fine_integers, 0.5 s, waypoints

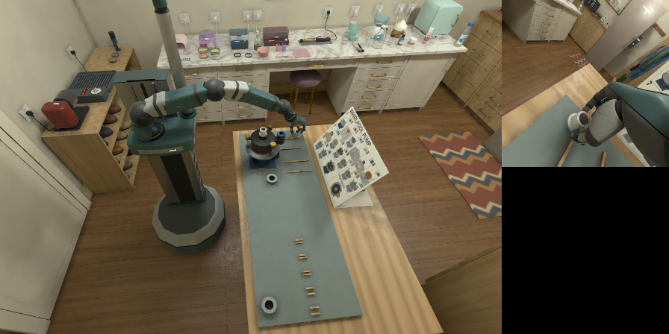R -35 765 929, 0 -1 -100, -10 99 -1, 23, tips 15 20 124, 15 74 125, 7 44 74. Base. Camera 985 396 1921, -62 6 -78, 10 99 0
-3550,76495,92912,-1648,31366,-119,2321,1489,2043,12401,1518,7358,12532,662,4370,7379,0,0,0

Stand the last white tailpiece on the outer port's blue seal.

-3544,76497,92933,-1642,31363,-113,1434,1502,2601,12401,1524,6522,12538,662,4372,7391,0,1,0
